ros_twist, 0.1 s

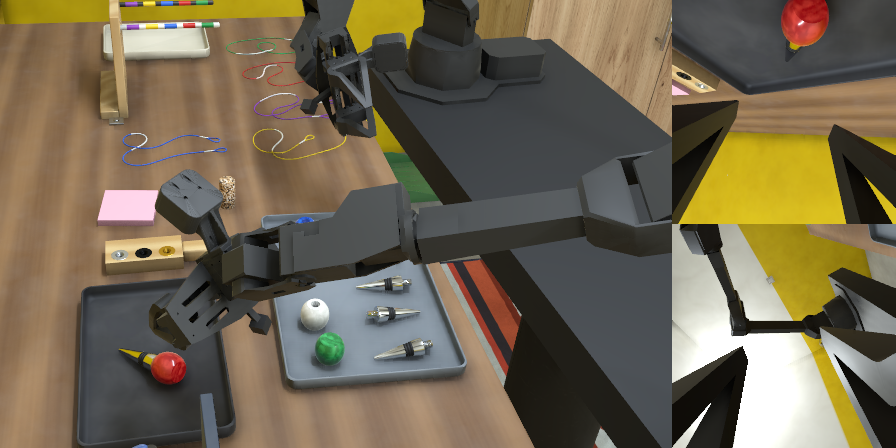R 353 -72 196, -10 99 -3, -24 -5 -97, 44. L 634 144 115, 49 -55 -68, 74 67 -1, 54. Camera 699 801 694, -27 -77 -58, -95 30 6

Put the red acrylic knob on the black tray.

right_twist: {linear: {x: 0.000, y: 0.000, z: 0.000}, angular: {x: 0.00, y: 0.00, z: 0.00}}
right_gripper: {position: 0.044}
left_twist: {linear: {x: -0.002, y: 0.005, z: 0.008}, angular: {x: 0.03, y: 0.00, z: -0.02}}
left_gripper: {position: 0.053}
